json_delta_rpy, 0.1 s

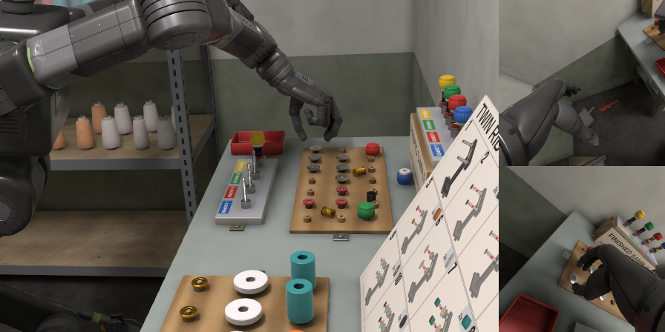R 609 -91 49, 4 -1 -100, 97 -25 4, 34, tips 15 22 124, 24 71 126, 6 72 126, -10 40 66, -21 39 59. L 468 253 195, 0 0 -100, -100 0 0, 96, tips 15 12 123, 21 -106 124, 4 -106 125, -13 -107 122, -28 -104 102. Base. Camera 362 -1309 508, 8 92 -39, 99 -12 -7

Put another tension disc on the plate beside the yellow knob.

{"right": {"position": {"x": -1.0, "y": -0.1, "z": -0.3}}}
